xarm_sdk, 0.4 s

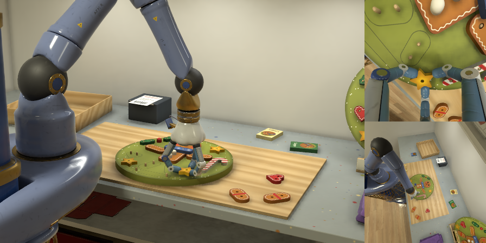R 348 -237 33, 0 0 -100, 50 -86 0, 32, tips 0 -24 132, 21 12 132, -21 12 132. Base. Camera -1009 -859 650, 86 41 -30, 43 -90 2
arm.set_servo_cartesian([347.6, -237.1, 33.0, 179.8, -0.2, 30.3])
arm.set_gripper_position(192)
arm.move_thumb(0.0, -24.4, 131.8)
arm.move_index(21.0, 11.7, 132.4)
arm.move_middle(-20.8, 11.7, 132.0)
base.move(0.0, 0.0, 0.0)

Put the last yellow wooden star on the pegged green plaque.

arm.set_servo_cartesian([347.7, -237.1, 28.4, 179.8, -0.3, 30.3])
arm.set_gripper_position(178)
arm.move_thumb(0.0, -24.9, 132.1)
arm.move_index(20.0, 11.5, 132.2)
arm.move_middle(-19.9, 11.8, 131.5)
base.move(0.0, 0.2, 0.0)
